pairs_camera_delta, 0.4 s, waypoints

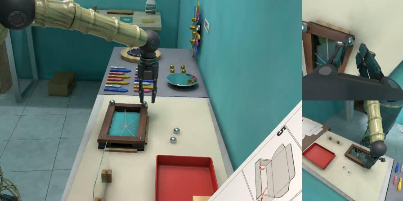R -14 -16 1332, -2 89 45, 100 3 -1, 32. Base. Camera 694, 3 -89 -45

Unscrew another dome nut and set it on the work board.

position x=-12 y=-6 z=+12 rotation rx=-0.4 ry=+17.0 rz=+8.8 | base forward=+0 left=+0 turn_left=+0.0
